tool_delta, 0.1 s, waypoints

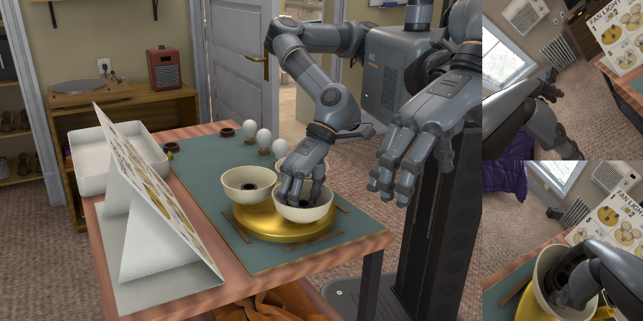R 116 441 749, -3 100 -4, -77 -5 -63, 44, tips 16 17 124, 26 77 125, 6 77 125, -13 42 57. L 216 241 473, 0 100 0, 88 -1 47, 96, tips 17 13 122, 29 -106 123, 6 -107 125, -18 -107 121. Camera 518, -1 41 91, 100 3 0

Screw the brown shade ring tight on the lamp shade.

R501501496499497557486t502520497i499492499m500489497r500500500 L500501500500500500500
